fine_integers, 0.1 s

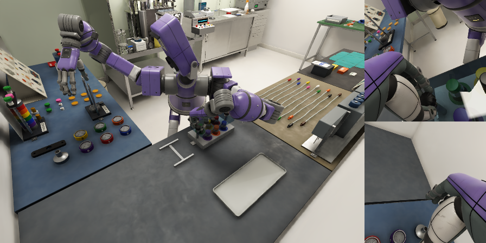R 402 -418 307, 0 0 -100, 100 0 0, 96, tips 15 -12 123, 21 106 124, 4 106 125, -13 107 122. L 385 70 100, 0 -1 -100, 58 81 0, 19, tips 16 -30 124, 23 -64 125, 5 -64 125, -10 -43 56. Base. Camera 1034 27 672, -77 -4 -64, -6 100 1
40202,-41777,30712,22213,22204,-5,9600,1494,-1205,12306,2112,10565,12424,394,10633,12532,-1255,10669,12163,38487,7031,10009,9540,29865,-75,1933,1575,-3001,12405,2345,-6440,12531,545,-6427,12481,-991,-4274,5551,0,0,0

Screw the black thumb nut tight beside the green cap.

40220,-41789,30705,22220,22209,7,9600,1492,-1200,12307,2112,10562,12425,393,10631,12533,-1256,10666,12164,38521,6957,10027,12897,28638,27,470,1418,-4875,11808,2189,-5394,12216,561,-5549,12128,-988,-4235,5574,-8,0,-1
